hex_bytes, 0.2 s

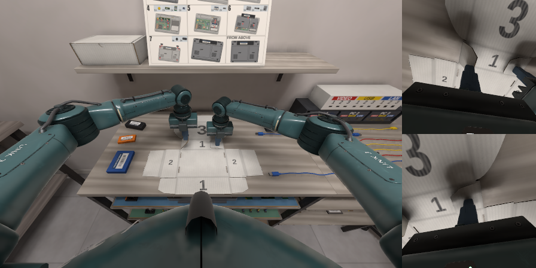R 80 493 433, 0 100 0, 100 0 2, 0. L -70 444 425, 1 100 -1, 100 -1 2, 0. Base. Head 0 45. Camera 1314, 0 71 71, 100 0 0

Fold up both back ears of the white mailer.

7FD80B832800800800FFF6C073E7547FF80581BFFD800800800800800
